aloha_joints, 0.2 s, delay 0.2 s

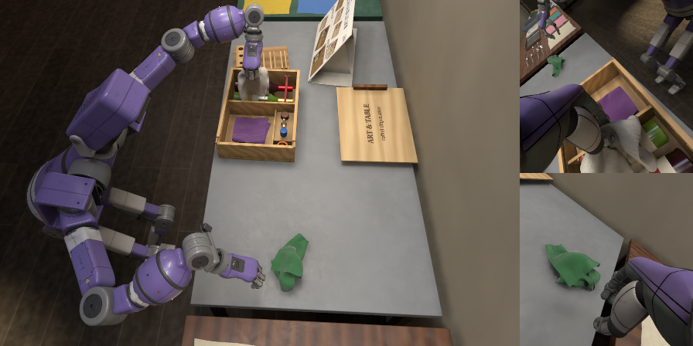R joints 111 63 -55 98 67 -82 30, 596 -325 132, 0 0 -100, 100 0 0, 30, tips 15 24 124, 21 69 125, 4 69 125, -12 70 122. L joints 156 49 -118 40 131 -108 -98, 534 442 197, 0 22 -98, 5 98 22, 0, tips 15 -43 122, 21 -58 125, 4 -57 124, -13 -53 121. Torso joints 290. Base. Camera 714 -689 1202, -9 56 -83, 100 9 -4
[2.725, 0.864, -2.067, 0.705, 2.278, -1.884, -1.714, 0.00, 0.015, -0.043, 0.122, 0.021, -0.058, 0.125, 0.004, -0.057, 0.124, -0.013, -0.053, 0.121, 1.940, 1.091, -0.956, 1.709, 1.173, -1.425, 0.522, 0.31, 0.015, 0.024, 0.124, 0.021, 0.069, 0.125, 0.004, 0.069, 0.125, -0.012, 0.070, 0.122, 0.290, 0.000, 0.000, 0.000]

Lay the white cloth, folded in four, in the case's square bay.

[2.711, 0.967, -2.044, 1.071, 2.224, -1.687, -1.528, 0.01, 0.018, -0.058, 0.116, 0.020, -0.047, 0.121, 0.004, -0.052, 0.122, -0.013, -0.053, 0.121, 1.939, 1.092, -0.956, 1.710, 1.173, -1.425, 0.522, 0.31, 0.015, 0.024, 0.124, 0.021, 0.069, 0.125, 0.004, 0.070, 0.125, -0.012, 0.070, 0.122, 0.290, 0.000, 0.000, 0.000]
